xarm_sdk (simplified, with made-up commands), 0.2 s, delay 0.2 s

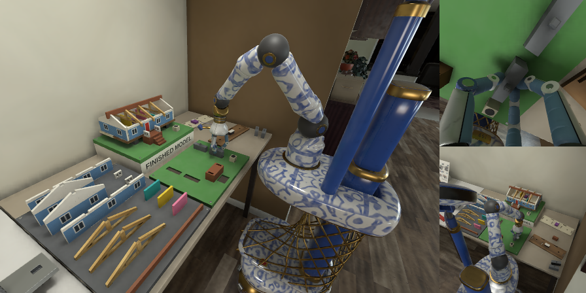R 446 67 34, -2 7 -100, 4 -100 -7, 15, tips 0 -23 146, 7 9 143, -8 9 143. Base. Camera 52 821 558, 39 -77 -51, -87 -48 7
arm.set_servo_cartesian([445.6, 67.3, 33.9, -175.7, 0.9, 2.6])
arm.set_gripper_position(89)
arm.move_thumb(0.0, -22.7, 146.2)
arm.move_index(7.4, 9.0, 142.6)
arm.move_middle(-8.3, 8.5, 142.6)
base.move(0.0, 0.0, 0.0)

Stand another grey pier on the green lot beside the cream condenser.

arm.set_servo_cartesian([445.5, 67.4, 23.1, -175.7, 0.9, 2.6])
arm.set_gripper_position(1)
arm.move_thumb(0.0, 1.8, 133.6)
arm.move_index(3.4, -10.0, 134.6)
arm.move_middle(-4.1, -9.4, 135.3)
base.move(-0.1, 0.0, 0.0)
